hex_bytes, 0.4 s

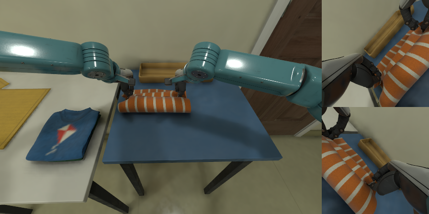R 75 368 402, 1 100 -1, -12 1 99, 0, tips 15 43 122, 22 55 125, 5 55 124. L -127 370 403, 0 100 -1, -16 -1 -99, 0, tips 15 -44 122, 23 -53 125, 4 -53 124. Base. Head 1 48. Camera 422, 0 74 67, 100 0 0

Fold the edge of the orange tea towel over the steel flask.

7BF80C6727FA7FC7FDBB67F772B8247F88AF8167F787980F76781F628800800800C2B7F38D88297FC74A81C7FF78280F800800800800800
